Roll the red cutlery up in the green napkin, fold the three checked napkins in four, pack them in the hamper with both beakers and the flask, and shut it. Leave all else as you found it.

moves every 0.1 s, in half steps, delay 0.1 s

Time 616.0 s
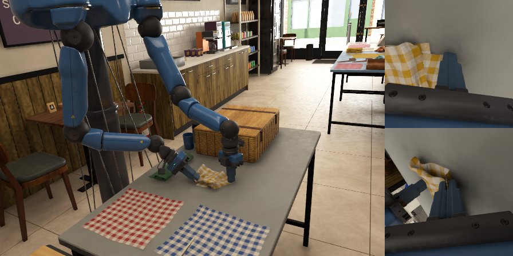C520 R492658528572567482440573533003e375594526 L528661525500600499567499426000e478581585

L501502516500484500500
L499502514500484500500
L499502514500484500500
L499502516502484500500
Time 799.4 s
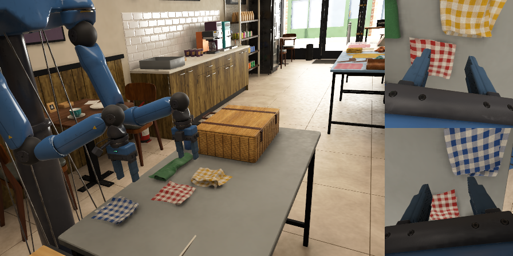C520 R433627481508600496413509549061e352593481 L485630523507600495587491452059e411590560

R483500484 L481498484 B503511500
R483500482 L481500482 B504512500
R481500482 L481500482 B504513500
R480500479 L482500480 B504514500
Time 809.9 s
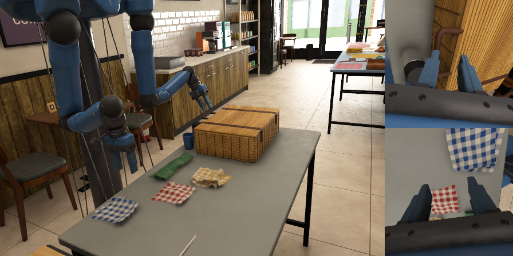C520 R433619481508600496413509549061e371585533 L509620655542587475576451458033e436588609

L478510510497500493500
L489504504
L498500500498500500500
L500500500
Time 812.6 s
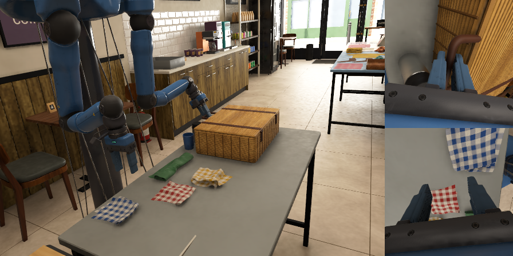C520 R433619481508600496413509549061e371585533 L510632653546585473574447459015e434587606

hold
L498500500500500500496
hold
hold
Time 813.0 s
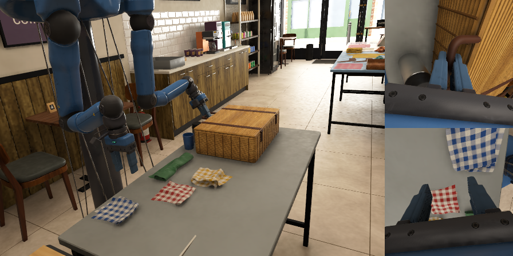C520 R433619481508600496413509549061e371585533 L510632653546585473574447460012e434587606

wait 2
L498496500
L500492500
L500486500500502498500
L500480500
L500474500499502496500
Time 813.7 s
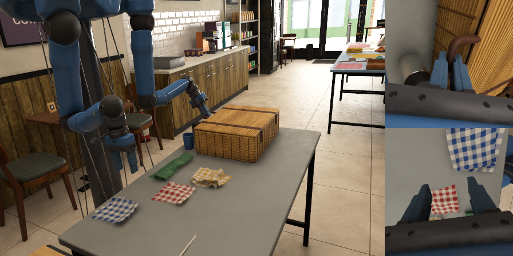C520 R433619481508600496413509549061e371585533 L510630653546585473574447460012e434587606

L502468498497502495500
L502462498497502495500
L505456497497502493500
L507450497497500493500
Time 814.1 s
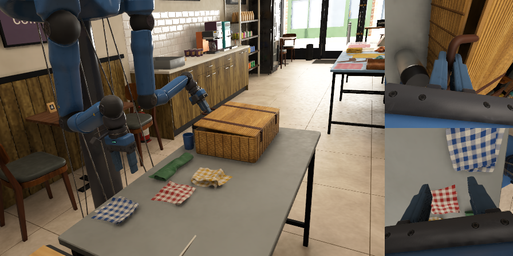C520 R433619481508600496413509549061e371585533 L511624653548583472573444461012e435587606

L509442496497502493500
L514436493497502493500
L518430492496500491500
L521430490494500489500
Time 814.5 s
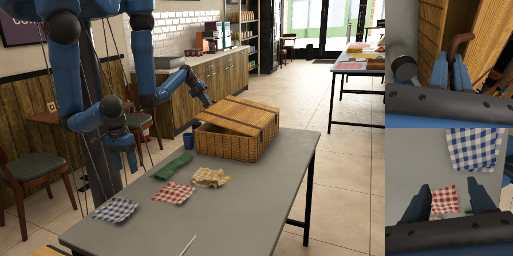C520 R433619481508600496413509549061e371585533 L513609652552580470570440462012e437588609

L523432488496500491500
L527434487496500491500
L527438487496500491500
L525450489495500493500
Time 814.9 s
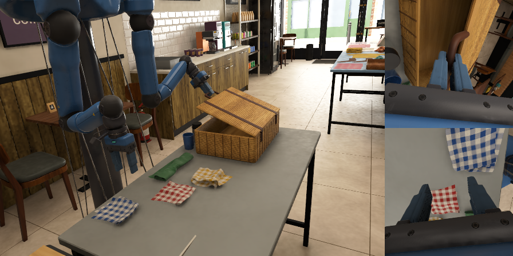C520 R433619481508600496413509549061e370585533 L517596650557576468567435464012e439588613

R500500500 L522460490495500493500
L518468492
L513478495499500496500
L509490498
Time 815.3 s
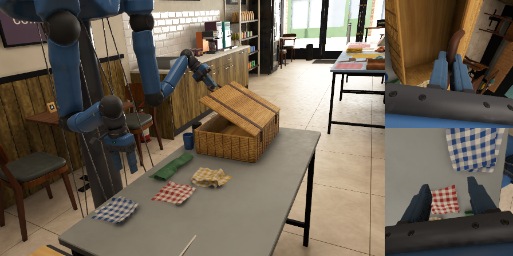C520 R432619481508600496413509549061e370585533 L521587647559573466564431465012e443588616

hold
hold
L504500501
L504498501
L509492498498500498500
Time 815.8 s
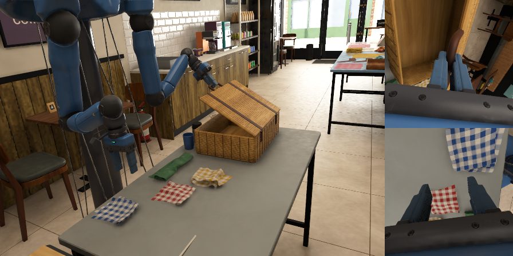C520 R432619481508600496413509549061e370585533 L522586647560572466563431465012e443588617

L513484495
L520472492497500495500
L527462487495500493500
L534452485496500491500
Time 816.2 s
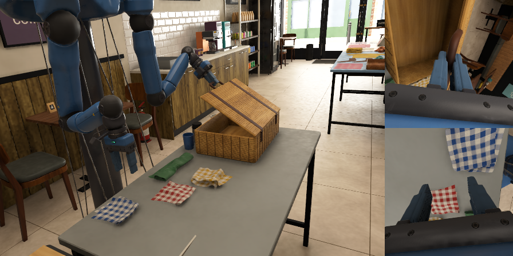C520 R432619481508600496413509549061e370585533 L524582646561571465562429466012e445587619

L541444480496498491500
L550440476494498489500
L555438473494500489500
L559440472495500493500
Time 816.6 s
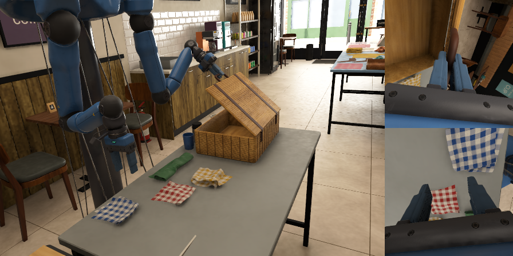C520 R432619481508600496413509549061e370585533 L532570641566565463557424468012e451586624

L562442470495498495500
L563446470497498495500
L564450469497498495500
L566454467
